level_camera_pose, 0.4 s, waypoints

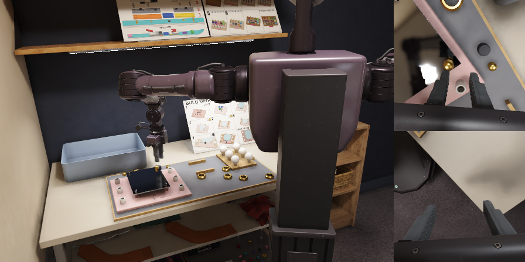R 484 536 1239, 0 100 0, 28 0 96, 69. L -198 582 1277, 0 100 1, 34 0 94, 29. Base. Camera 1459, -1 34 94, 100 4 0
R621634560500600500528500596069 L451645569500600501534500594029 B500500500

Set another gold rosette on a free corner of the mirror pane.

L458652585500600500557500582030
